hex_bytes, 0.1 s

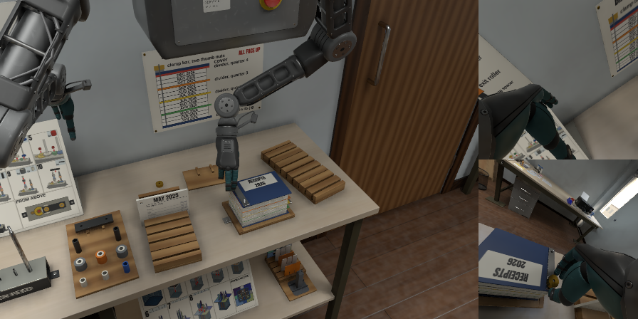R -26 803 929, -4 100 0, 3 1 -100, 28, tips 17 28 124, 21 71 126, 6 70 126, -10 42 57. L -466 620 955, 0 100 0, 39 0 -92, 96, tips 15 12 123, 21 -106 124, 4 -106 125, -13 -107 122. Base. Camera 915, 0 61 79, 100 0 0

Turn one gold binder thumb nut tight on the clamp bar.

8058008027E87FB56BBE1800800800800800800800800800800800800800800800800800800000800800800800800800800800800800800800800800800
